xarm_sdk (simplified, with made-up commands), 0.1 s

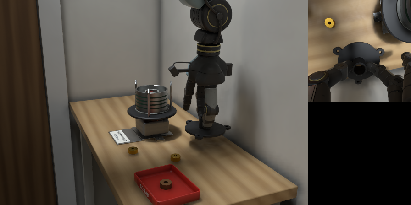R 689 -220 82, 2 3 -100, 50 86 4, 27, tips 0 -27 175, 30 102 174, 0 24 177, -30 98 175. Camera 51 -839 409, 57 76 -31, 80 -60 0
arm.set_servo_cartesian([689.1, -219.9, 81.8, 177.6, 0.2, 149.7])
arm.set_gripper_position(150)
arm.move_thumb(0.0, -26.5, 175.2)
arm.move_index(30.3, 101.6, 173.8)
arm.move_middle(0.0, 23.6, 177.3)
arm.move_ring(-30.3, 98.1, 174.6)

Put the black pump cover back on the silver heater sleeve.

arm.set_servo_cartesian([689.2, -219.9, 131.7, 177.7, 0.0, 149.7])
arm.set_gripper_position(67)
arm.move_thumb(0.0, -8.8, 168.9)
arm.move_index(30.3, 100.6, 173.8)
arm.move_middle(0.0, -3.5, 165.9)
arm.move_ring(-30.3, 94.1, 176.6)
